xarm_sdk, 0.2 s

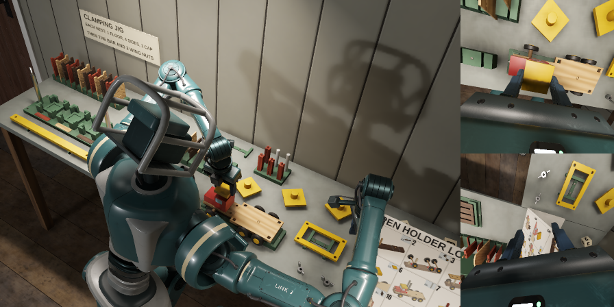R 389 -401 1043, 1 0 -100, 69 72 1, 56. L 314 36 935, 20 6 -98, 27 -96 0, 51. Base. Camera -339 -662 1983, 51 53 -68, 75 -66 4
right.set_servo_cartesian([388.8, -400.9, 1042.9, 179.5, 0.2, 136.1])
right.set_gripper_position(436)
left.set_servo_cartesian([314.0, 36.0, 935.3, 179.9, -12.2, 16.0])
left.set_gripper_position(396)
base.move(0.0, 0.0, 0.0)

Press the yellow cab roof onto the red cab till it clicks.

right.set_servo_cartesian([388.5, -400.7, 1043.1, 179.5, 0.2, 136.1])
left.set_servo_cartesian([313.7, 36.9, 930.5, 179.9, -12.2, 16.0])
left.set_gripper_position(323)
base.move(-0.1, 0.1, 0.0)
